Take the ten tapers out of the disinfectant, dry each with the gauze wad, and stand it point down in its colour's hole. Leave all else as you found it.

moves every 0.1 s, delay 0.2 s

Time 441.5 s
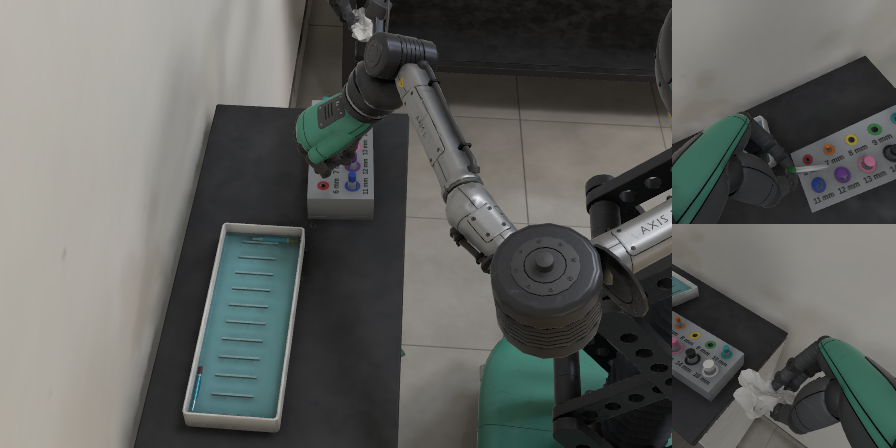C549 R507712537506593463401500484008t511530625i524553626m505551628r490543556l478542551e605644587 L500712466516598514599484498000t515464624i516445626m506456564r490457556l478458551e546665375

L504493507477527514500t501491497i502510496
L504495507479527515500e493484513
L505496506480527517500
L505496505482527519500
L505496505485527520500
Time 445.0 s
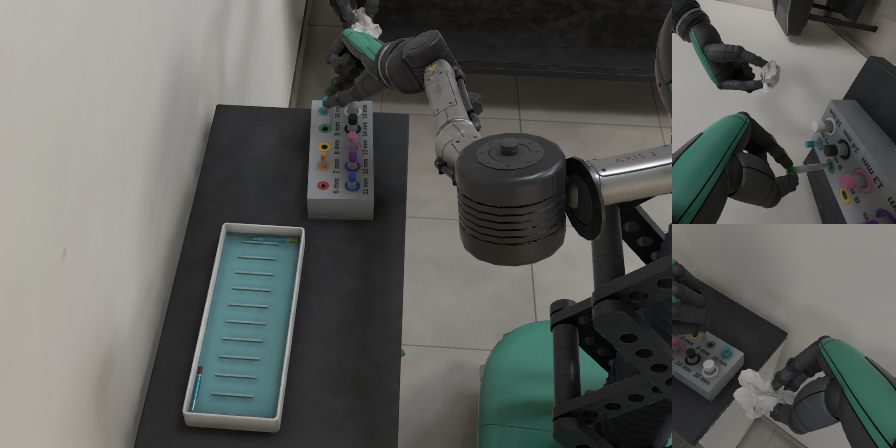C549 R507712537505593463401500484008t511530625i524553626m505551628r490543556l478542551e605644587 L499714498432573506498506400000t516464624i516445626m506456565r490458557l479459552e538652391

L496503501
L496502501
L497503501
L498503502
L499504501
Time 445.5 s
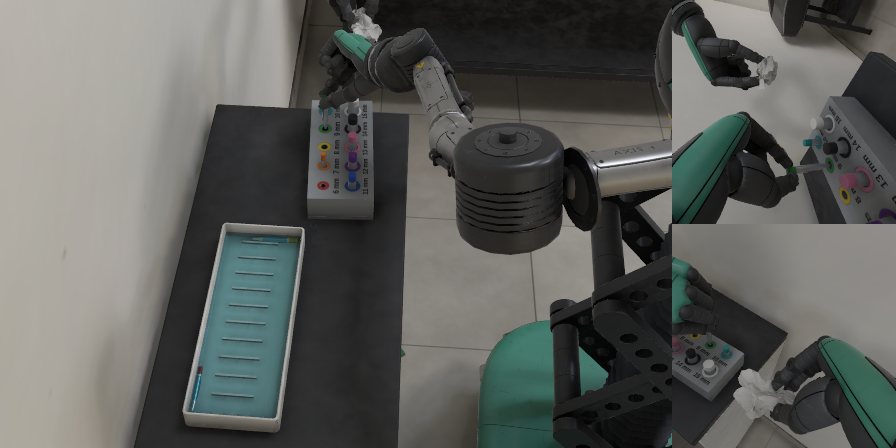C549 R507712537505593463401500484008t511530625i524553626m505551628r490543556l478542551e605644587 L497716499434575505498505400000t516464624i516445626m506456565r490458557l479459552e538651393

L500504500
L501505499
L502505499
L501505499
L501505499
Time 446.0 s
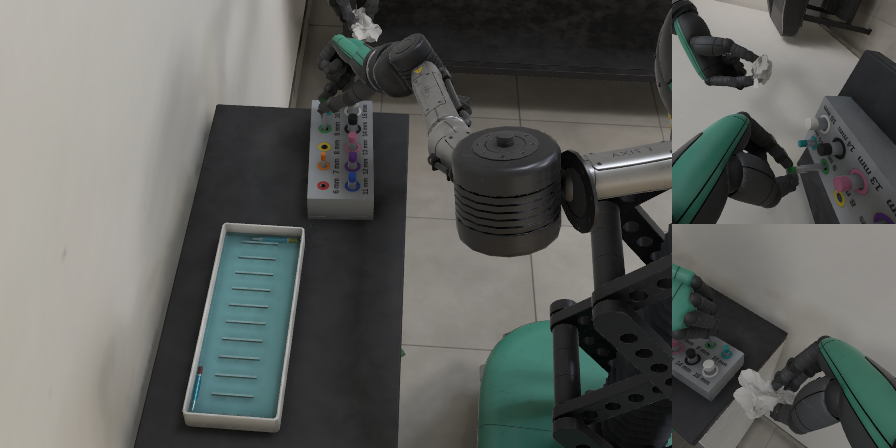C549 R507712537505593463401500484008t511530625i524553626m505551628r490543556l478542551e605644587 L497718499434575505498505400000t516464624i516445626m506456565r490458557l479459552e538653394

L500506500
L500506500e500502502
L501506500e500501502
L500505500
L500506500
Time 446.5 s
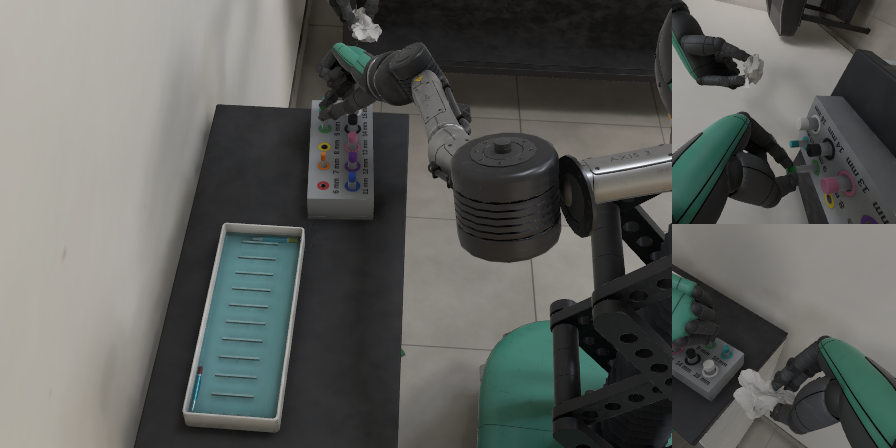C549 R507712537505593463401500484008t511530625i524553626m505551628r490543556l478542551e605644587 L497721499434575505498505400000t516464624i516445626m506456565r490458557l479459552e538655394

L500505500
L500505499
L500504499
hold
hold
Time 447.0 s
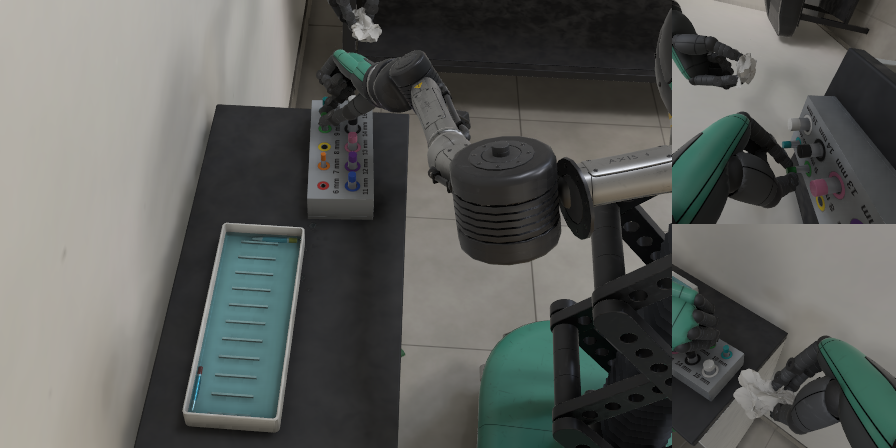C549 R507712537506593463401500484008t511530625i524553626m505551628r490543556l478542551e605644587 L497724499434575505498505400000t516464624i516445626m506456565r490458557l479459552e538656394

hold
Lt500497499i501504499
L500500500t501500500i500501500
Lt500501500i500499500
Lt500502500i500498500
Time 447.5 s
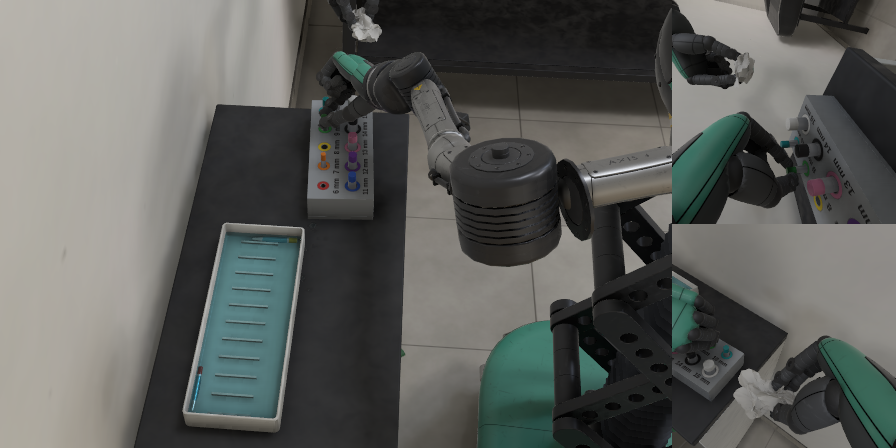C549 R507712537505593463401500484008t511530625i524553626m505551628r490543556l478542551e605644587 L497724499434575505498505400000t516465624i516444626m506456565r490458557l479459552e538657394

Lt500502500i500498500
Lt500503500i500497500
Lt500504500i499494500m500501503r500502502l500501502
Lt500502500m500501505r500503504l500501503
Lt499501500m500500504r500501507
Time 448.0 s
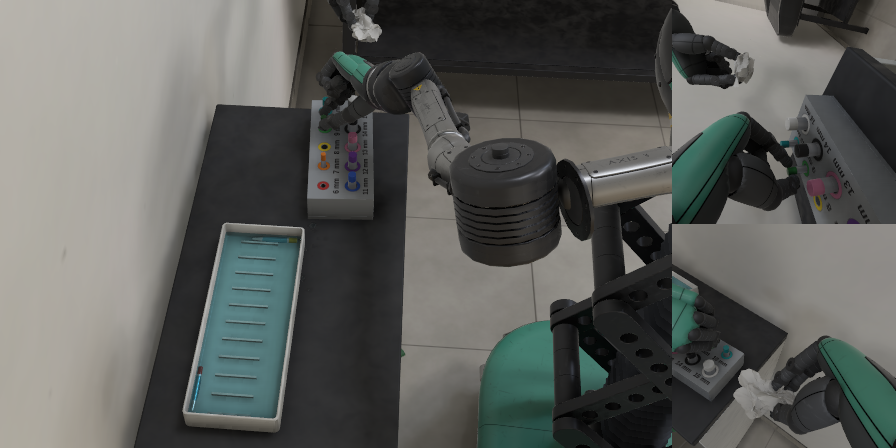C549 R507712537505593463401500484008t511530625i524553626m505551628r490543556l478542551e605644587 L497725499434575505498505400005t516468624i516441626m506456565r490458557l479459552e538657394

Lm500499504r500500505
L501497500m500499503l500500502
L501491500r500500502
L501484500m500500502
L502478500l500500502
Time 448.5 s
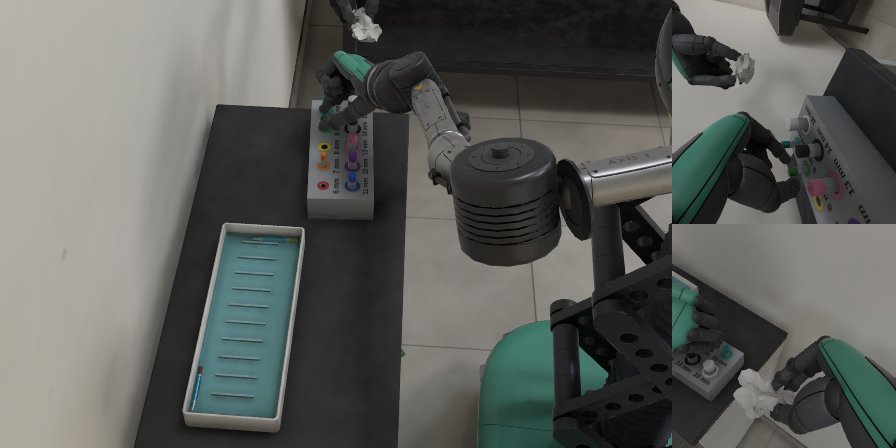C549 R507712537506593463401500484008t511530625i524553626m505551628r490543556l478542551e605644587 L497724499434575505498505400009t515470624i515437626m507456572r490460564l478460556e538657394

L504475500
L506476500m500501501
L505482500l501500501
hold
hold
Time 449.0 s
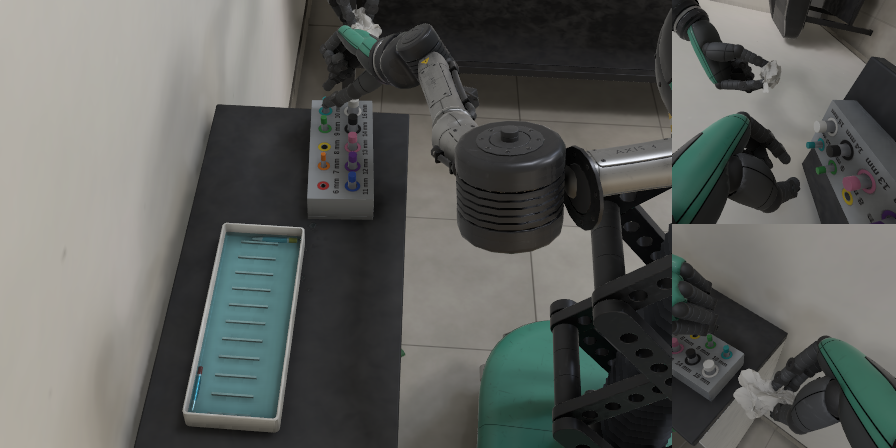C549 R507712537505593463401500484008t511530625i524553626m505551628r490543556l478542551e605644587 L499713499433574505498505400008t515470624i515437626m507456574r490460566l478460558e538650393

L500500500l500501501
hold
Lt500501500i499498500
Lt500510502i499488502
Lt500525502i499473501
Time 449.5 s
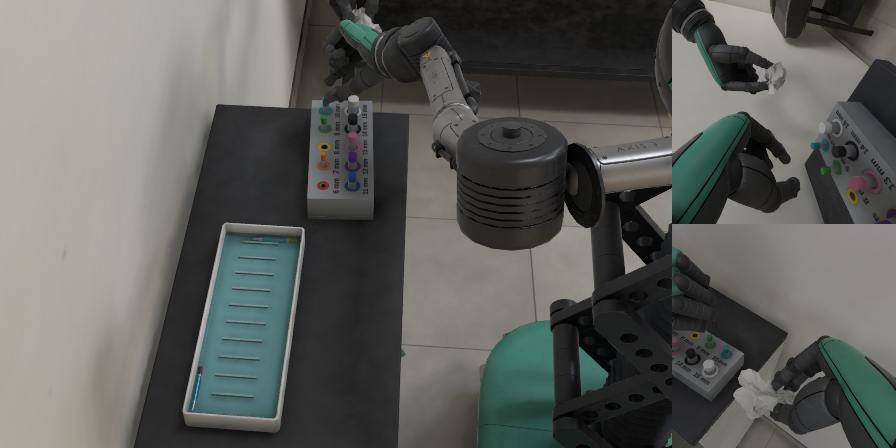C549 R507712537506593463401500484008t511530625i524553626m505551628r490543556l478542551e605644587 L499712499434575505498505400008t515470624i515437626m507457574r490460566l479461560e538649392

Lt500534500i499465498
Lt500532497i501471496
hold
hold
hold
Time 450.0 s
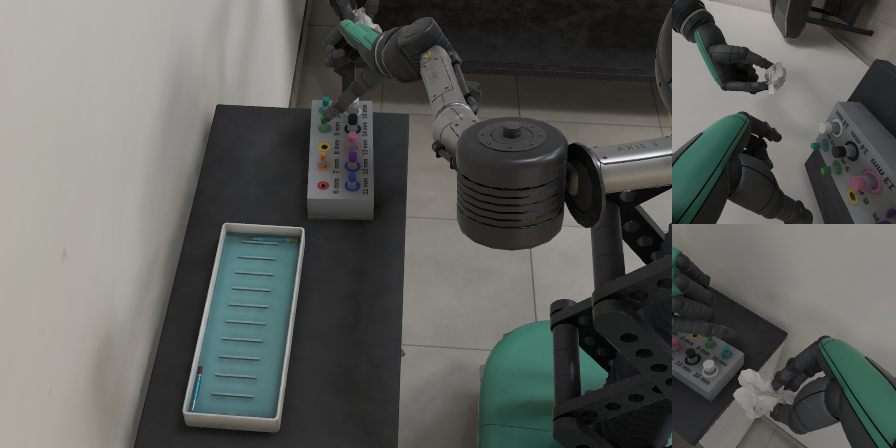C549 R507712537505593463401500484008t511530625i524553626m505551628r490543556l478542551e605644587 L499712499434575505498505400065t515507625i515397625m507457574r490460566l479461560e538649392

hold
L498500497500495497500t500490501i500505501
L496501493500490494500t501485501i500511501e499496504
L493502488500482489500t500485498i500511501
L490503484501475485500t500489493i500512495
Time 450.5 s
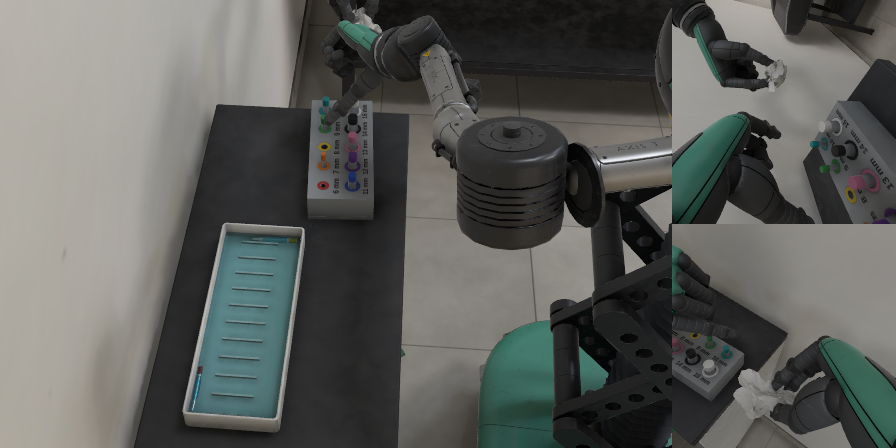C549 R507712537505593463401500484008t511530625i524553626m505551628r490543556l478542551e605644587 L499712498436576502502505400064t515506624i515398625m507457574r490460566l479461560e538649393

L487503480504471482500t500488486i500513488
L485504476506469481500t501490485i501513483
L484503472508467481500t501489489i501511487e502505492
L483502468510467482500t500495495i501509494e503504487
L480500463513467484500i500503499e505505480
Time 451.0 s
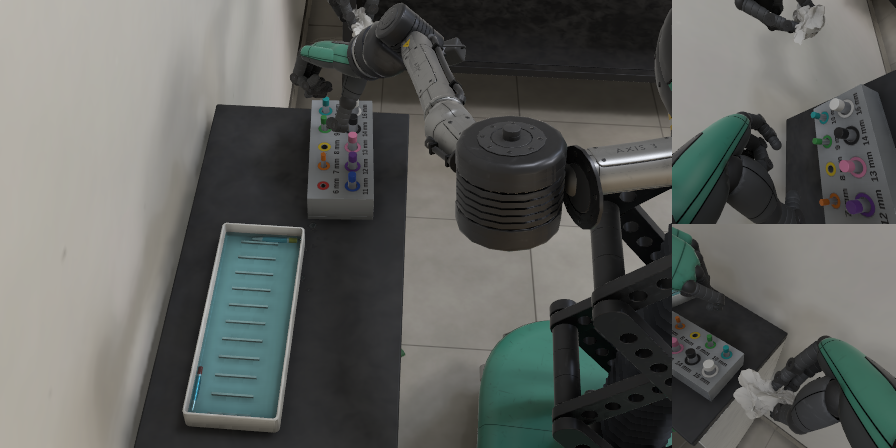C549 R507712537505593463401500484008t511530625i524553626m505551628r490543556l478542551e605645587 L493714488464592483549503413031t516485609i516421611m507457574r490460566l479461560e538649393

L479501459514470485500t500499500e507507475
L480502460513478488500t500496499i500503499m500500499r500500499l500499499
L483504465510490491500t501498500i500501500m499500500r500500501l500499500
L488509473506508495500t500498499i500504499m500500499r500500499l500500499
L491512480503523498500t501500500i500500501m500500501r500500501l500500501
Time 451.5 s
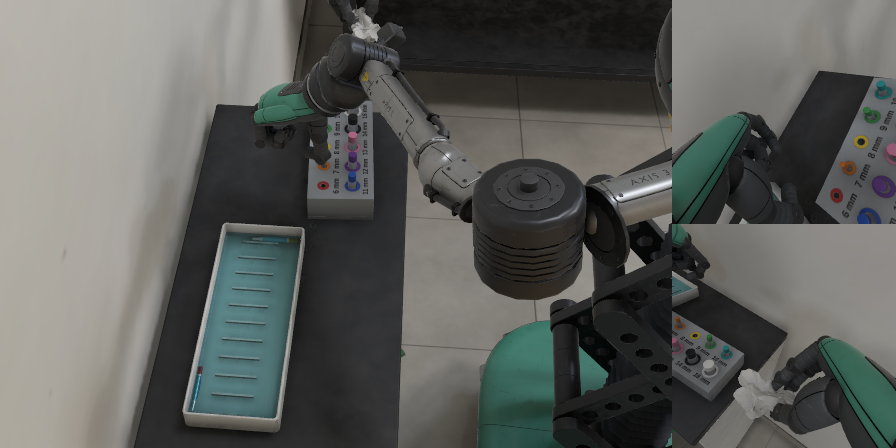C549 R507712537505593463401500484008t511530625i524553626m505551628r490543556l478542551e605644587 L485716469496600495585501447022t516479606i517428607m507457573r490460565l479461559e541652382

L493514484502532499500t500499500i500502500r499500500l501500500
L493514486501535500500i500499501r500500501
L493515486500536501500i500499500
L494515487500537501500
L494515488501537501500t500501500
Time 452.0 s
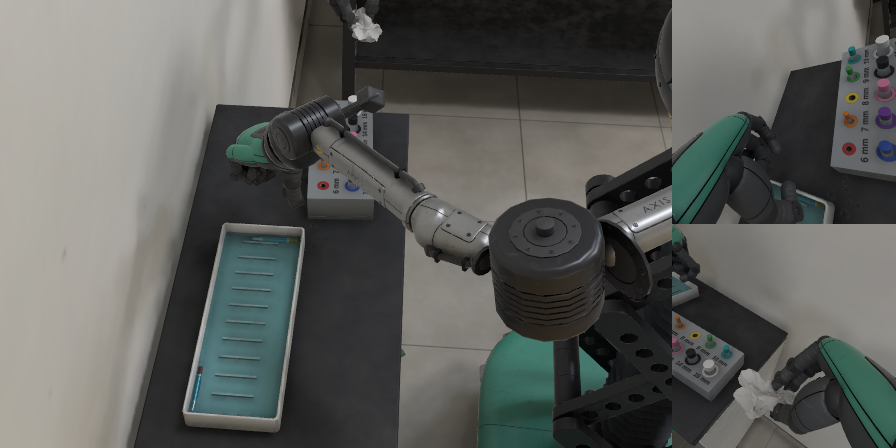C549 R507712537505593463401500484008t511530625i524553626m505551628r490543556l478542551e605644587 L480722460500600500553500415020t516478606i517429608m506457574r490460566l479461559e545657375

L495514489501536501500
L497512491500529500500
L498508493500521500500
L499504496500512501500e496499512
hold
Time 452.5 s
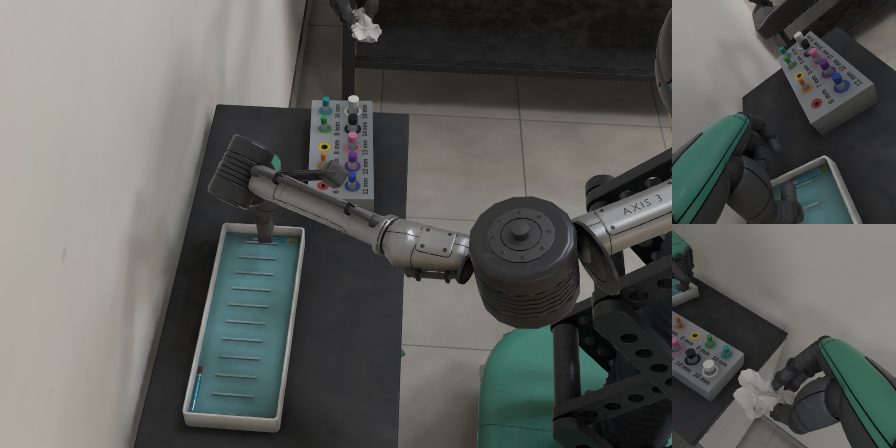C549 R507712537505593463401500484008t511530625i524553626m505551628r490543556l478542551e605644587 L478729454500600500498500400021t516478606i517428608m506457574r490460566l479461559e543666384

hold
hold
L500504500
L499509499
L499513498499500499500
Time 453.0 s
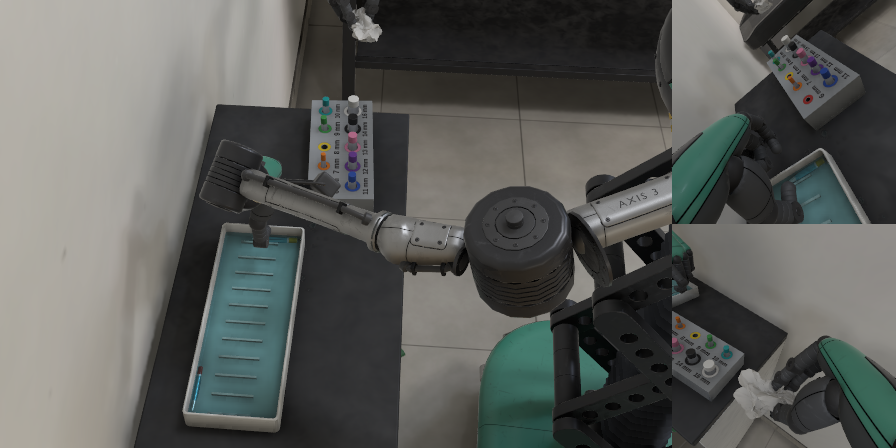C549 R507712537505593463401500484008t511530625i524553626m505551628r490543556l478542551e605644587 L477730453500600501491500400021t516478606i517428608m506457574r490460566l479461559e542666387

L500514498
L500515498
L500512497
L500507496
L500503495
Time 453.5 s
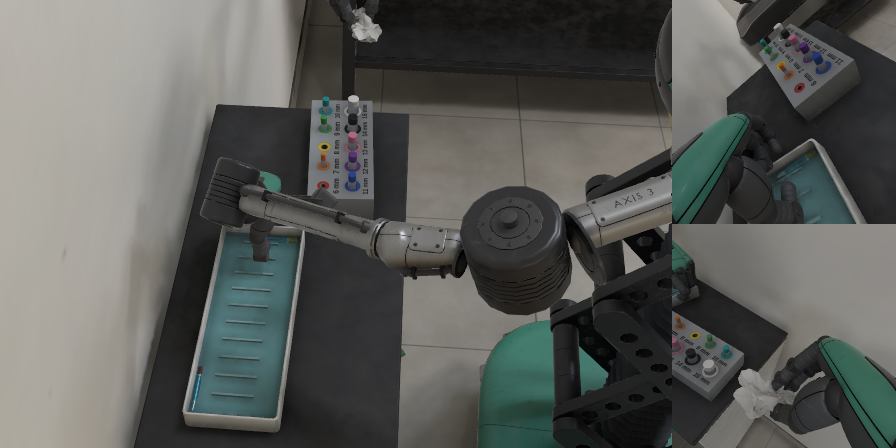C549 R507712537506593463401500484008t511530625i524553626m505551628r490543556l478542551e605644587 L477737452501600500491500400021t516478606i517428608m506457574r490460566l479461559e542669389

L500500495
L501499496
L501499496
L501500495
L501500494
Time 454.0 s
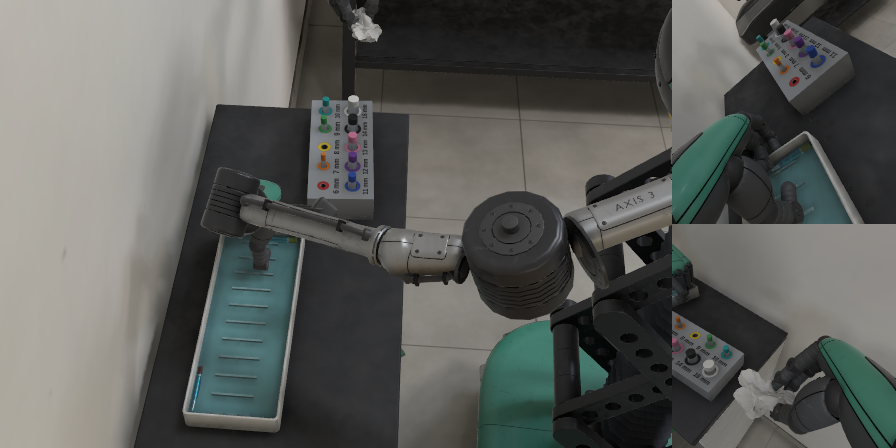C549 R507712537505593463401500484008t511530625i524553626m505551628r490543556l478542551e605644587 L477738450500600500491500400022t516478606i517427608m506457574r490460566l479461559e543670389

L502500493i500503499
L502500492
L502500492
L501500494i500503499
L501499496
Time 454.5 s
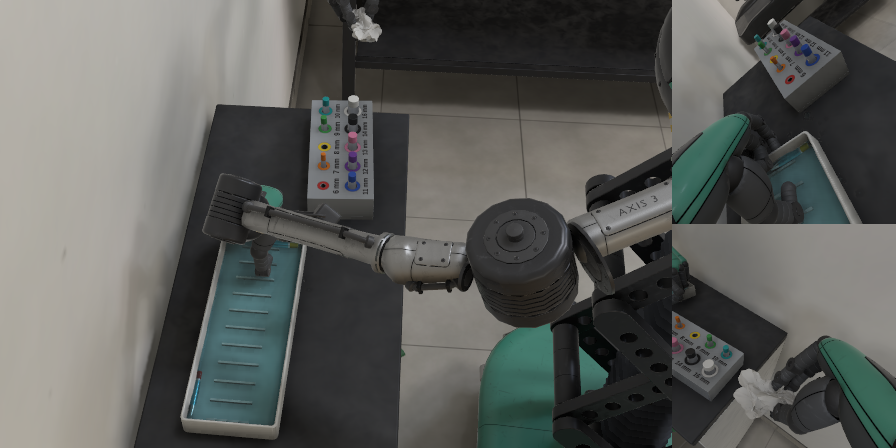C549 R507712537505593463401500484008t511530625i524553626m505551628r490543556l478542551e605644587 L478738448500600500491500400022t516479606i516427608m506457574r490460566l479461559e543670386

L501499496i500503499
L502497498i500503500
L503495501500502500500
L504491504500506500500
L507489506499515501500
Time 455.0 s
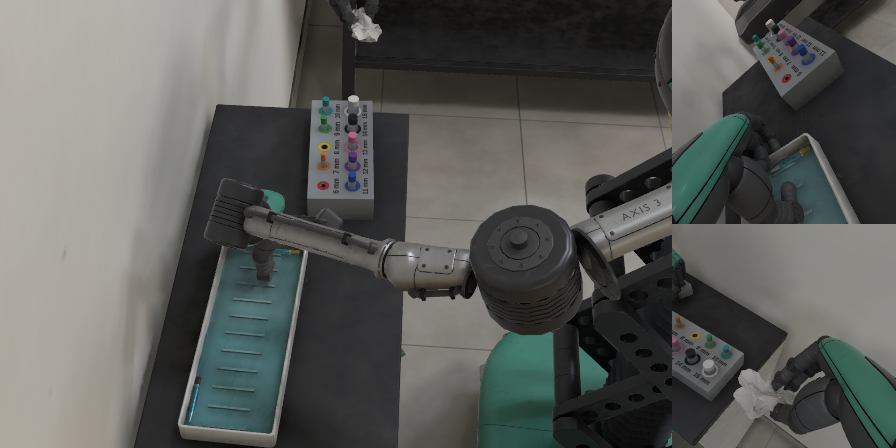C549 R507712537506593463401500484008t511530625i524553626m505551628r490543556l478542551e605644587 L479738446500600499491500400021t516479606i517428608m506457574r490460566l479461559e544670384

L510488506498524501500i500500499
L512492506498529501500i500498500e491492524
L513496506498531500500e492493527
L512499505498528501500e494496524
L510500503498523501500
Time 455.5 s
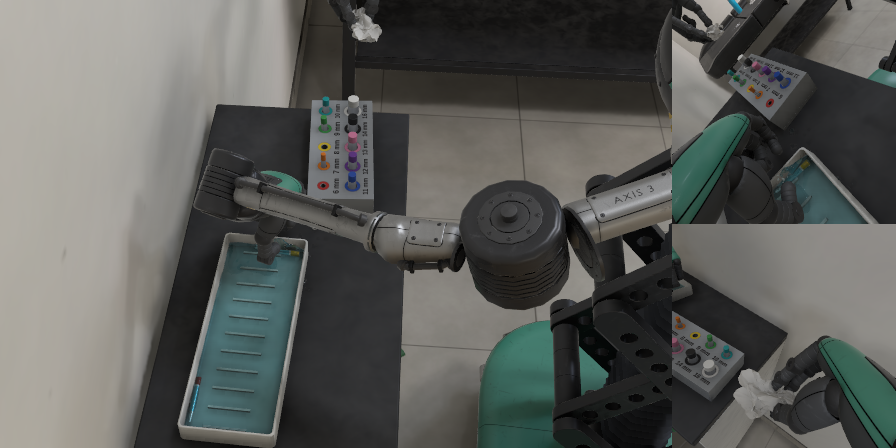C549 R507712537505593463401500484008t511530625i524553626m505551628r490543556l478542551e605644587 L483733448498600497456497410021t516479606i517429607m506457574r490460566l479461559e542667390

L505499501499513500500
hold
hold
hold
L501501500i500499500
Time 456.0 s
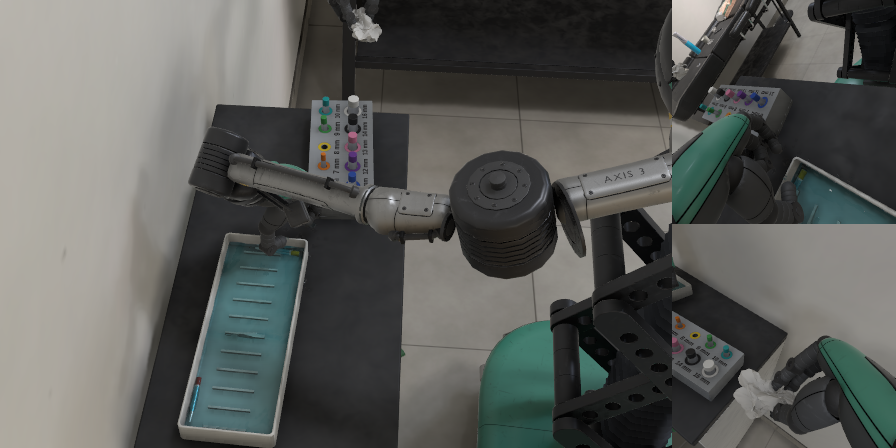C549 R507712537505593463401500484008t511530625i524553626m505551628r490543556l478542551e605644587 L486733449497600496434495425021t516479606i517428608m506457574r490460566l479461559e540666398

L502505501500501501500t500502500i500497500
L503509500
L503512500
L501513500
L500513500
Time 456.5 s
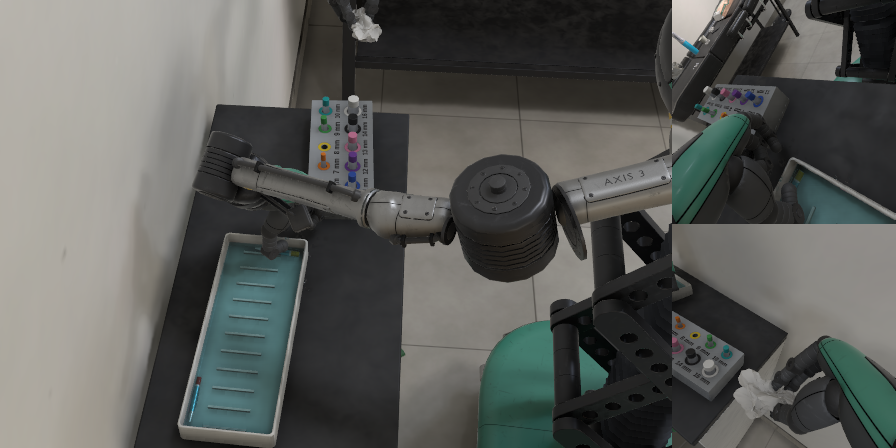C549 R507712537505593463401500484008t511530625i524553626m505551628r490543556l478542551e605644587 L487736449496600496433494426024t516480606i517425608m506457574r490460566l479461559e540667398

L500511500
L500507500
L500504500
hold
L500502500
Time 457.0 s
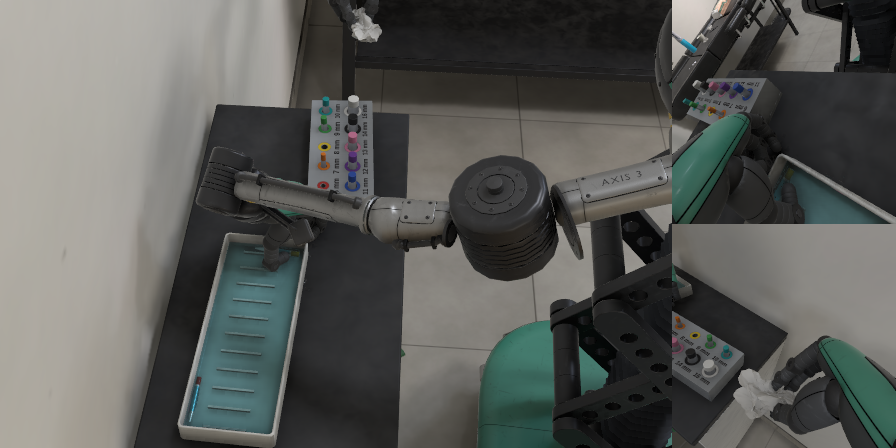C549 R507712537506593463401500484008t511530625i524553626m505551628r490543556l478542551e605644587 L487741450496600496433495426024t516480606i517425608m506457574r490460566l479461559e540670400

L500501500
hold
hold
Lt500496500i500505500
hold
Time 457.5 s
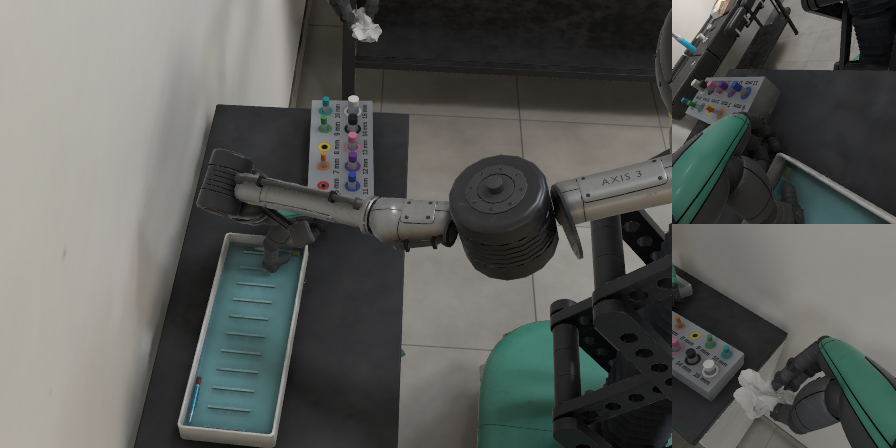C549 R507712537505593463401500484008t511530625i524553626m505551628r490543556l478542551e605644587 L487742450496600496433494426024t517481606i517425608m506457574r490460566l479461559e541670401

Li500505500
Li500505500
Lt501498500i501505500
Lt501497500i501505500
Lt501496500i501505500
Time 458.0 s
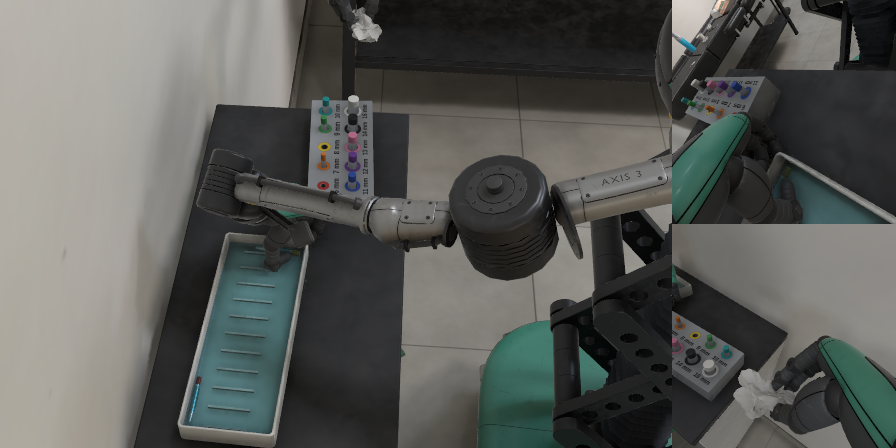C549 R507712537505593463401500484008t511530625i524553626m505551628r490543556l478542551e605644587 L487742450496600496433494426017t516477606i517432608m506457574r490460566l479461559e541670401

Lt500496500i500505500
Lt500496500i500505500
Lt500496500i500505500
Lt500501500i501505500
Li501505500
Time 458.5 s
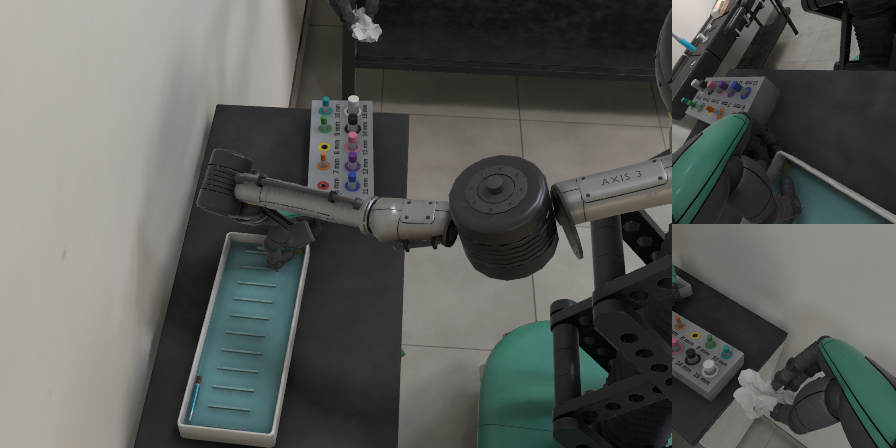C549 R507712537505593463401500484008t511530625i524553626m505551628r490543556l478542551e605644587 L487742450496600496433494426009t517472606i518440608m506457574r490460566l479461559e541670401

Li501505500
Lt500498500i500501499m500500499r500500499
L500500499t500497500m500500498r500500498l500500499
Lt500497500i500500499m500500497r500500497l500500498
hold
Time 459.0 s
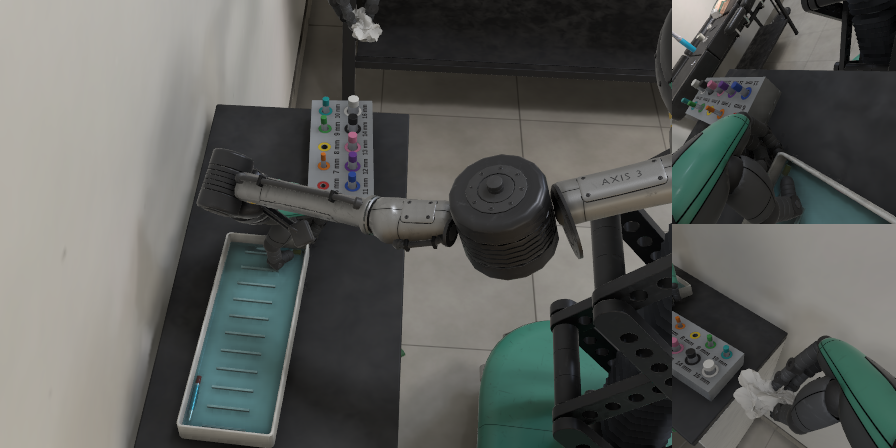C549 R507712537505593463401500484008t511530625i524553626m505551628r490543556l478542551e605644587 L487742450496600496433494426007t518473606i519444608m506457574r490460566l479461559e541670401

Li500502499m500500498
hold
hold
L500500500504500504500
L500500499508500508500
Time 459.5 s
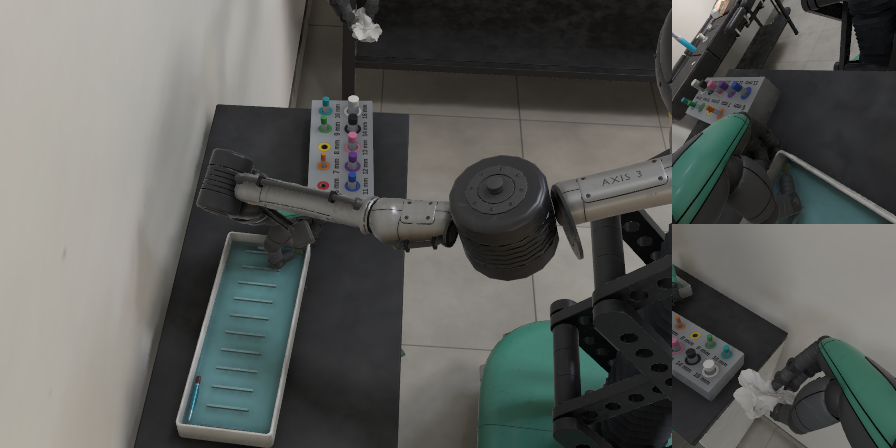C549 R507712537505593463401500484008t511530625i524553626m505551628r490543556l478542551e605644587 L487742450496600496433494426006t518471606i518443608m506456571r491460563l479461557e541670401

L501499499510500511500
L501499499510500511500t499499500r499499499l500500499
L500499499511500511500e510502469
L500499499512500510500
L500498499513499509500t498498499
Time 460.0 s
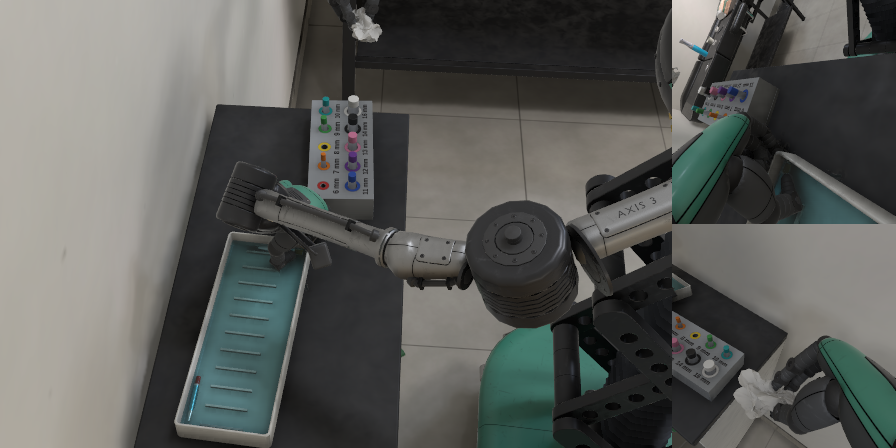C549 R507712537505593463401500484008t511530625i524553626m505551628r490543556l478542551e605644587 L487741450481598510434495425006t519471607i519444607m506456571r490459563l479460557e544671388

L500498499514499507500i500502500
L499497499513499505500
L499497499510499502500
L499496500507499500500
Lt499498499
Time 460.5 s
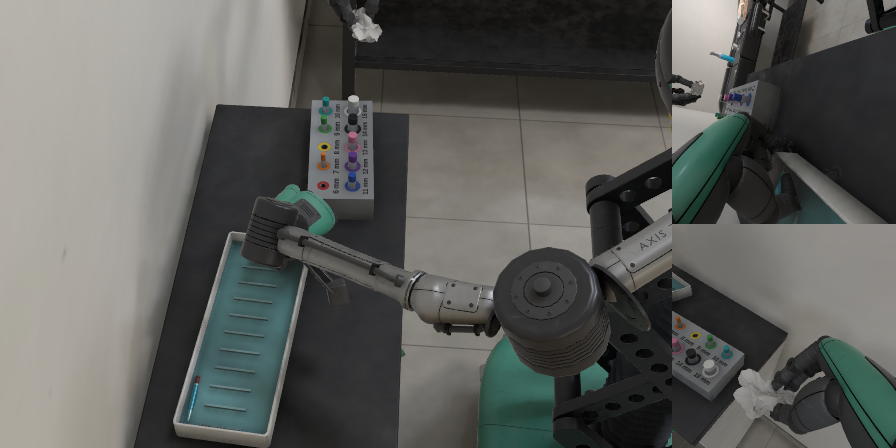C549 R507712537506593463401500484008t511530625i524553626m505551628r490543556l478542551e605644587 L486740450469590530436503424005t519470607i518444608m507456571r490459563l479460557e549674376

Li501503498
L500499500
hold
hold
hold
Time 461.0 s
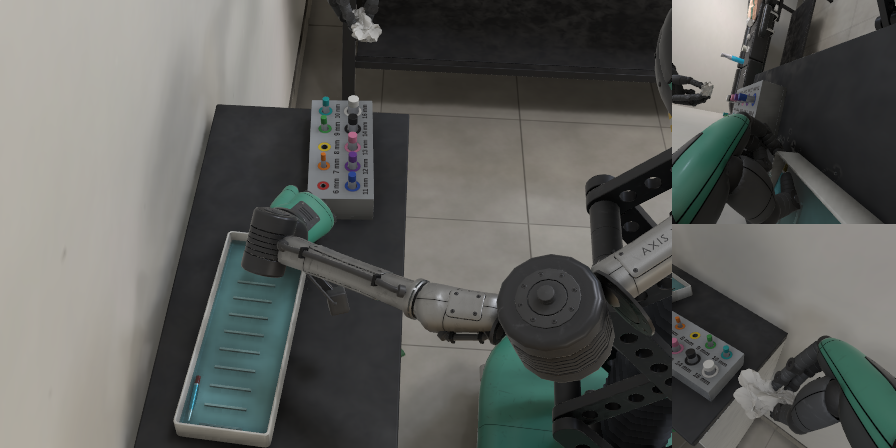C549 R507712537505593463401500484008t511530625i524553626m505551628r490543556l478542551e605644587 L486739451469589533436507423004t519469607i519444609m507456571r490459563l479461557e550676375

L500497500501500500500
L500496500502500500500
hold
hold
hold
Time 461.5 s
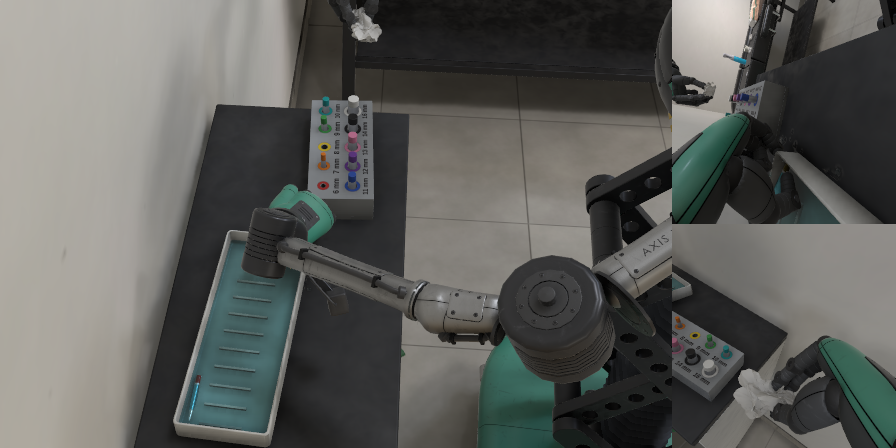C549 R507712537506593463401500484008t511530625i524553626m505551628r490543556l478542551e605644587 L486739451469589535436508423004t519469607i519444609m507457571r490459563l479461557e550676375

hold
hold
hold
hold
hold
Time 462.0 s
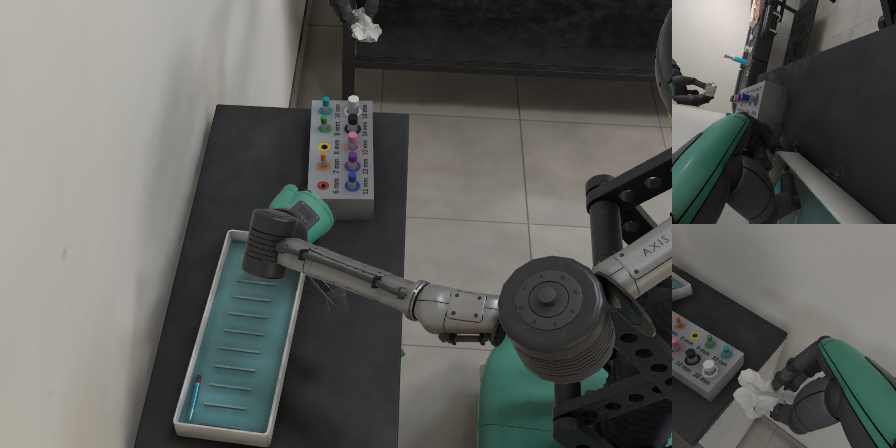C549 R507712537506593463401500484008t511530625i524553626m505551628r490543556l478542551e605644587 L486739451469588535436508423004t519469607i519444609m507457571r490459563l479461557e551676375

hold
hold
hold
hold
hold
